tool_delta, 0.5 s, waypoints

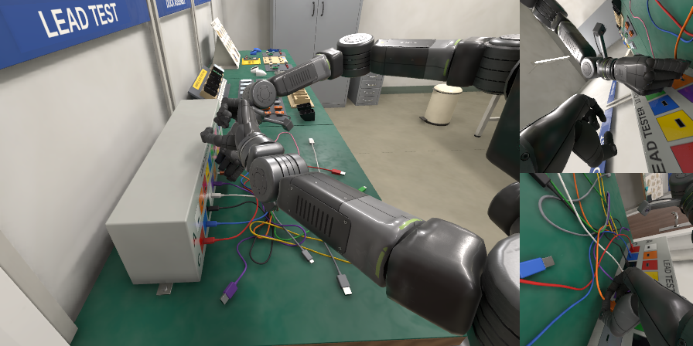R -92 406 582, -51 86 9, 0 10 -100, 0, tips 18 41 106, 20 50 107, 7 45 63, -10 43 56, -22 41 51. L -108 224 511, -91 -2 42, -41 22 -88, 10, tips 18 -29 106, 17 -65 108, 6 -43 74, -10 -41 66, -22 -39 60. Base. Camera 431, -1 56 83, 100 2 0

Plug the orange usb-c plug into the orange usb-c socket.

R499499502506498499501t501515491i503487491m500500500r500500501l500500500 L500500500500500500499t500501500i500501500m500500500r500500500l500500500 B500500500
